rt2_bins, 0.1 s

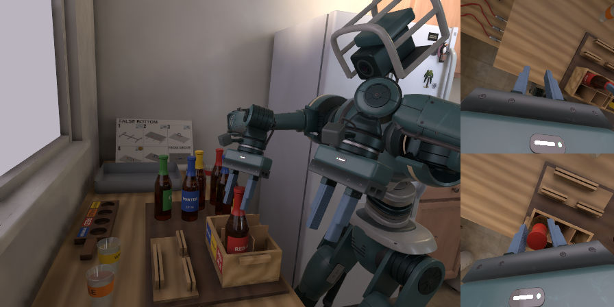R 461 65 1017, 27 21 -94, 57 -82 -1, 41. L 404 329 1084, 34 5 -94, 20 -98 1, 30. Base. Camera 670 688 1291, -28 -93 -23, -96 27 6

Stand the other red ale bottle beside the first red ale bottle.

0 128 128 132 128 128 128 160 128 128 128 128 128 128 184 128 128 128
